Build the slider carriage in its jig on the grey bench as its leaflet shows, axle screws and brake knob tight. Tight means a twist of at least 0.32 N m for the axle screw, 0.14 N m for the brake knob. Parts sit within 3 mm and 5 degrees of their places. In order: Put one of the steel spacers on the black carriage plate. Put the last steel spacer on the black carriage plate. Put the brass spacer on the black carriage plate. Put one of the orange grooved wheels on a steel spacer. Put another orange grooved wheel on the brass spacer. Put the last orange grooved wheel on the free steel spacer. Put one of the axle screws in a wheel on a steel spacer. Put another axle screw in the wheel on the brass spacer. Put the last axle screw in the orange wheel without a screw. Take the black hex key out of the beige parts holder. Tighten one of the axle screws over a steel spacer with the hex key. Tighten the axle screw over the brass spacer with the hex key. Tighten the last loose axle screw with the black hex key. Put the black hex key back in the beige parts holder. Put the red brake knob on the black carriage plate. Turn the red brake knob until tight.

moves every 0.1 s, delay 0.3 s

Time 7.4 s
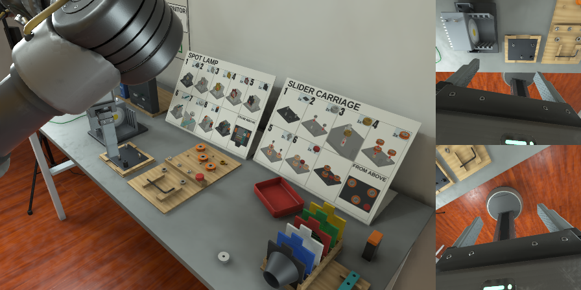C534 R444594389500600500554500416110e477524336 L415614498500600500554500416110e357538516

hold
B505500494
B516500479
B528499461
R506502500 L506502500 B535498450
B535498452
B526499466
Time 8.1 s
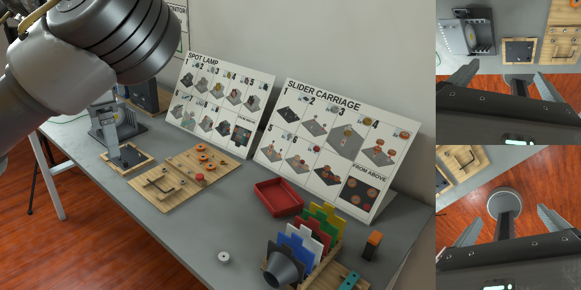C534 R447593387501600500551500414110e479524335 L422613497501600500551500414110e363538517

B512500486
R491497501 L491497501
hold
hold
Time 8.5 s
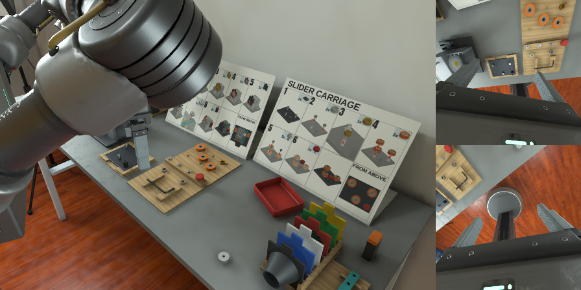C534 R463595381499600500540501408110e485524324 L452614493499600500540501408110e396538520

hold
hold
hold
hold
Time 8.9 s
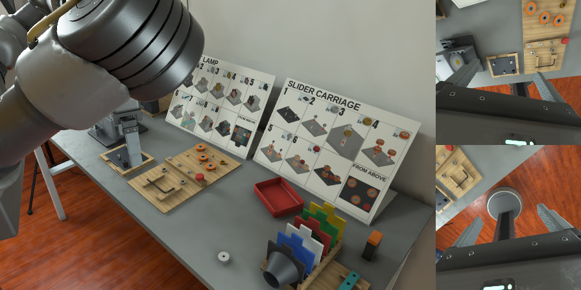C534 R459594382500600500540500408110e485524325 L448613494500600500540500408110e395538521

hold
hold
L502501499500500500460
L502506496500503500460e503498497
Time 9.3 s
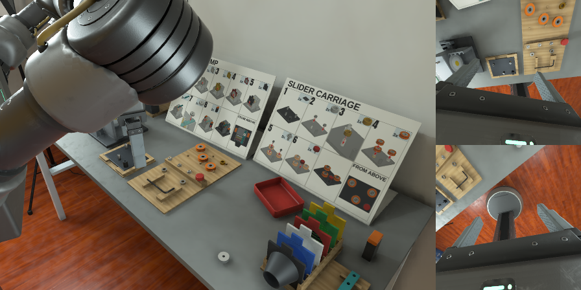C534 R460594382500600500540500408110e485524325 L449613494500600500540500408110e395538521

L502513491500507500460e506495494
L504524482500514500460e512494490
L506534475500521500460e520503489
L508542472500526500460e527514490
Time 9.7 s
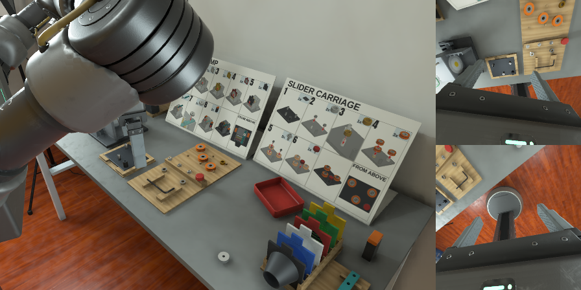C534 R461594382500600500540500408110e485524325 L449615493500600500537500407087e395538520

L509545471500528500500e530521490
L508546471500528500500e532525488
L507546471499528499500e530529488
L507546471499528499500e529533488
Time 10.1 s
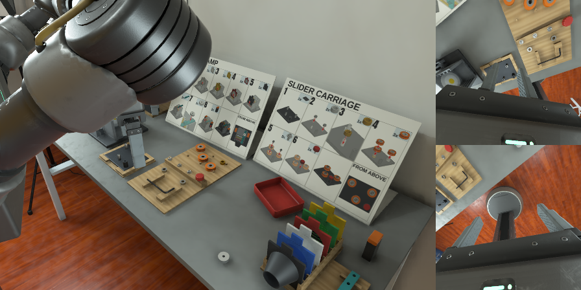C534 R461594381500600500540500408110e485524325 L452630483499600500508500400030e403539516

L507545473500527500500e529532485
L507542477500525500500e525529485
L505538482500522500500e520526487
L502528489500515499500e512519492
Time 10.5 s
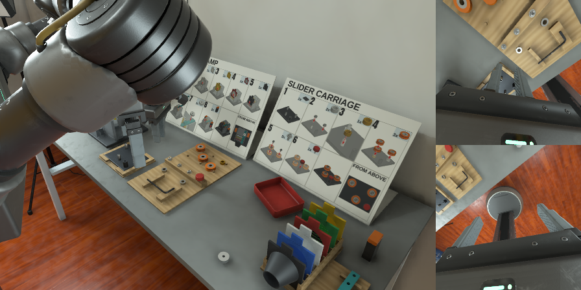C534 R460594382500600500540500408110e485524325 L455649471500600500468500405026e416550511

L500517495500508499500e506511496
L500508499500504499500
hold
hold
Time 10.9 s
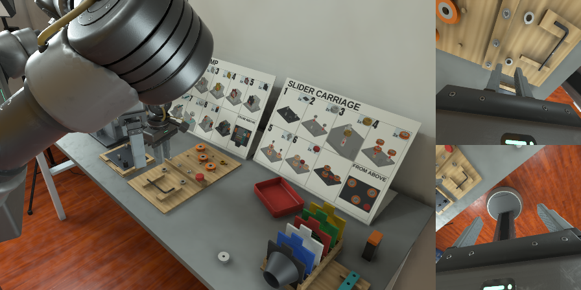C534 R461594382500600500540500408110e485524325 L457663465499600500444500417026e425561506

hold
L500509500500506500500
L501517500500512500500
L501521500500511500500
L501517500500506500500
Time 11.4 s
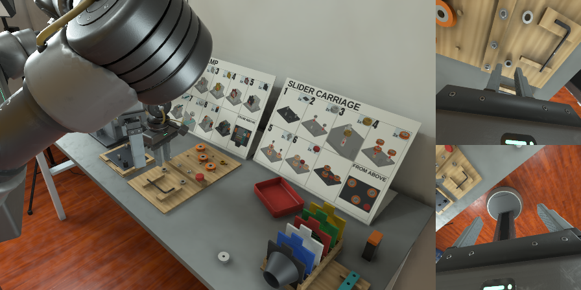C534 R461594382500600500540500408110e485524325 L457664464500600500442500419026e425562505

L500511500
hold
hold
L499499500500500500484
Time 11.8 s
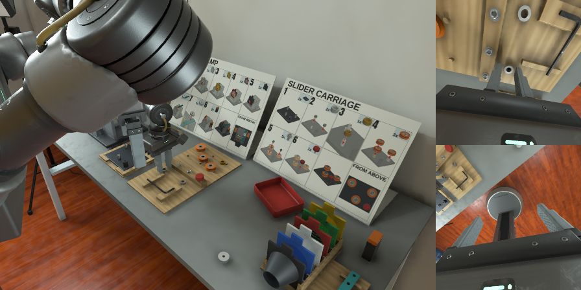C534 R461594382500600500540500408110e485524325 L457672465500600500432500427026e427568505

hold
L500500500
hold
hold
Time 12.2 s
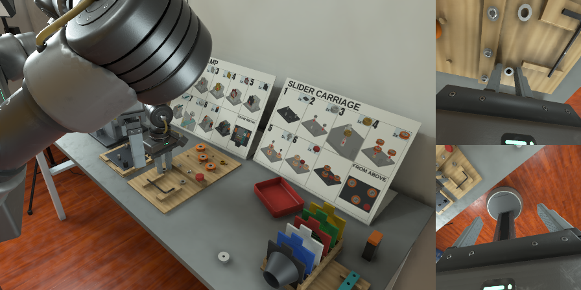C534 R461594382500600500540500408110e485524325 L457672465500600500431500427018e427568505

L500500500500500500493
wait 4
L500493500
L499485500
L496472502500499500500
L491464506500497500500e487471509
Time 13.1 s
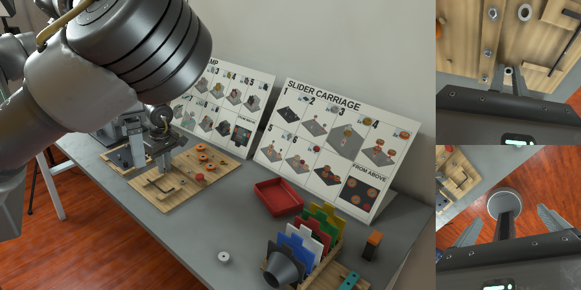C534 R461594382500600500540500408110e485524325 L457672465500600500431500427017e427568505

L480467516500495500500e478473517
L469477525500493501500e469481527
L462488531499491501500e463491531
L461494532499491500500
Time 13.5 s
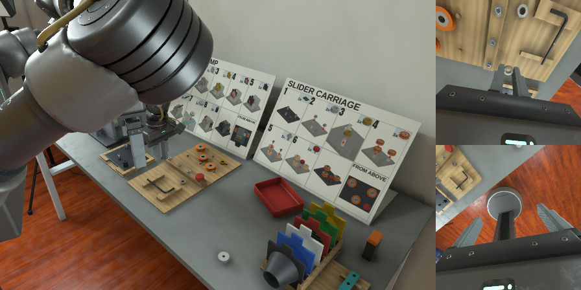C534 R461594381500600500540500408110e485524325 L455660466500600500433501425017e424561507

L460498531500491500500
L461500531500492500500
L461505531500492501500
L463510529500492501500
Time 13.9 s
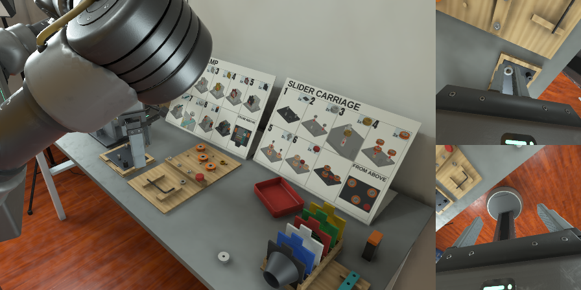C534 R461594382500600500540500408110e485524325 L439656479500600500443500418017e409555519

L469514524501492500500e464520520
L478516518501494500500
L487514510500496500500
L495511504
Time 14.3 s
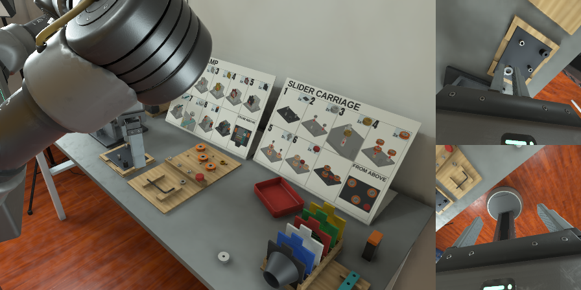C534 R460594382500600500540500408110e485524325 L424658491500600500453500412017e391558530

L499506501
hold
hold
L501502500
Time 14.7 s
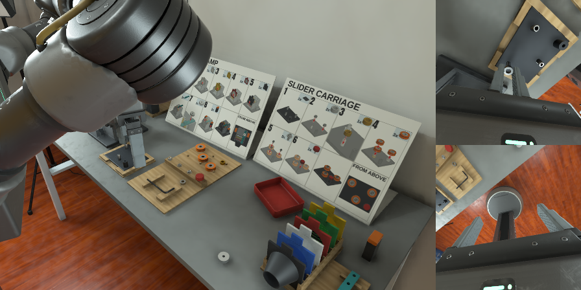C534 R461594382500600500540500408110e485524325 L419664494500600500457500410017e383565534

L501505499
L501506499
L501506500
L500508501
L500511501
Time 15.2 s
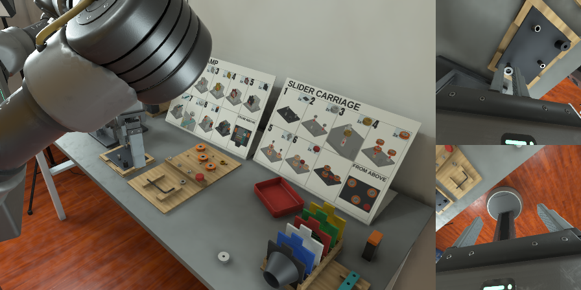C534 R460594382500600500540500408110e485524325 L419665494500600500457500410017e383566534

L500512500
L500512500
L500508500
hold
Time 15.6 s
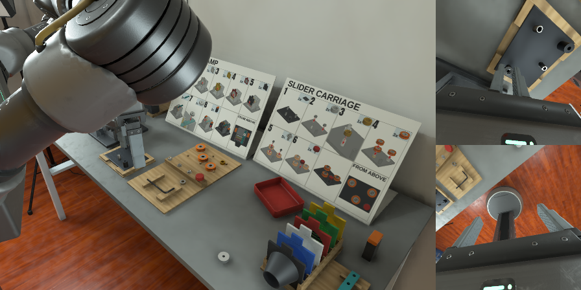C534 R460594381500600500540500408110e485524325 L419667494500600500457500410017e384568534

L500500500
hold
hold
L500500500500500500515
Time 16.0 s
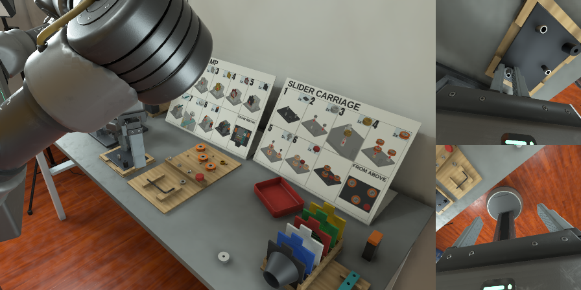C534 R461594382500600500540500408110e485524325 L419671494500600500457500410017e385570534

L500500500500500500509
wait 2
L500496500
L500489500
L505480496500503500500
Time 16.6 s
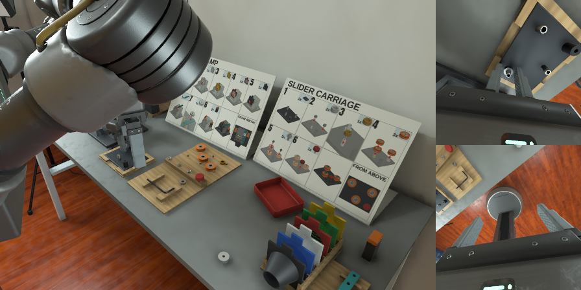C534 R461594382500600500540500408110e485524325 L419671494500600500457500410026e385570534

L513471489500509500500
L523471479501516501500
L533478471501522501500e542479479
L539487466500525500500e548483472
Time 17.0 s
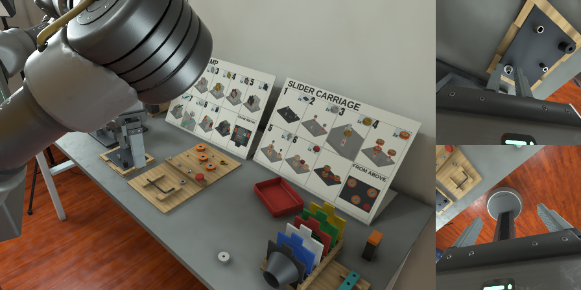C534 R461594382500600500540500408110e485524325 L420666494500600500456500410026e384568534

L542493464499526500500e547490470
L541496465500526500500e545495469
L541498464500527500500e544497466
L541499464500527500500
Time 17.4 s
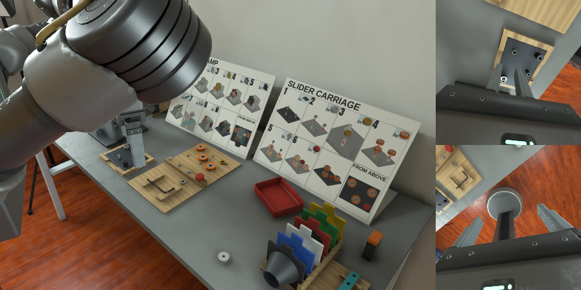C534 R461594381500600500540500408110e485524325 L434657482500600500429500429026e404558523

L541502464500526500500
L542504464500526499500
L541507465500526499500
L538510468500524499500e529505461
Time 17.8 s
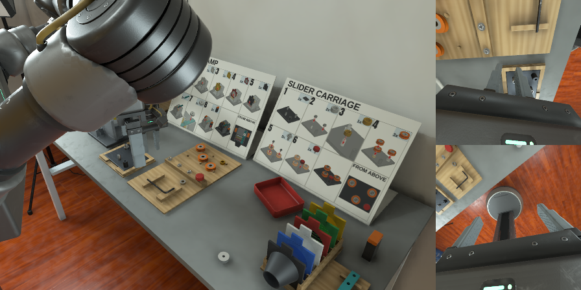C534 R460594382500600500540500408110e485524325 L449656469499600500410499457026e418558512

L533513471500522500500e525506463
L524514479500517500500
L514513488500511499500
L506510496500505499500
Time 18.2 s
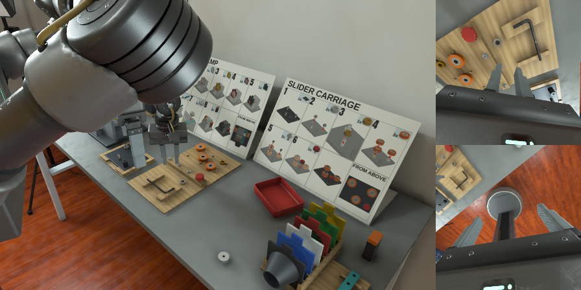C534 R461594382500600500540500408110e485524325 L466659455499600500400499492026e432560496

L501505500
hold
hold
hold
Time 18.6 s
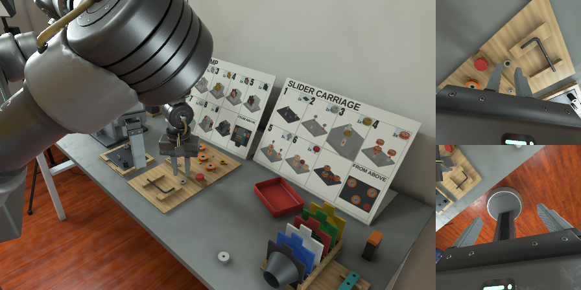C534 R461594381500600500540500408110e485524325 L473664449499600501401499510026e438563487

L501508500500504500500
L501517500500507500500
L500521500499506500500
L500518500
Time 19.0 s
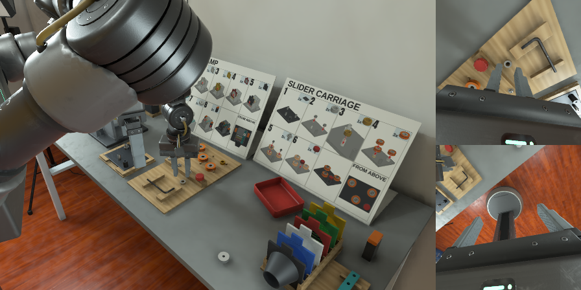C534 R461594381500600500540500408110e485524325 L473665449500600500400500510026e438564487

L500510501
hold
hold
L500500500500500500484
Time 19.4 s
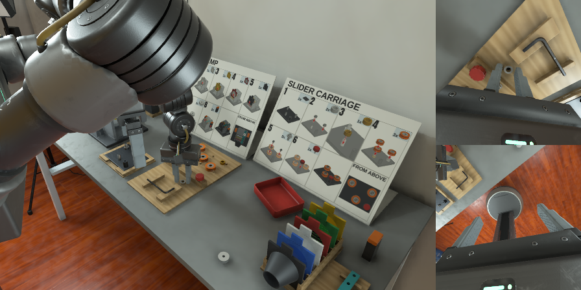C534 R461594382500600500540500408110e485524325 L474672449500600500401500517026e439569487

L500500500
hold
hold
hold
